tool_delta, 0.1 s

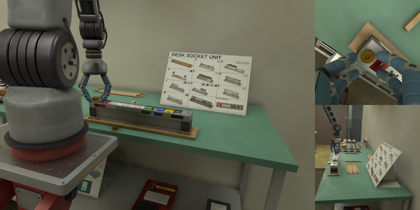R -232 223 781, 2 100 -6, 91 1 42, 35, tips 18 -25 146, 18 25 146, -18 24 146, -18 -25 146. Base. Camera 322, 1 30 95, 100 -4 0

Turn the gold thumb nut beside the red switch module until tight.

R501506500497500453501t500499500i500501500m500500500r500500500
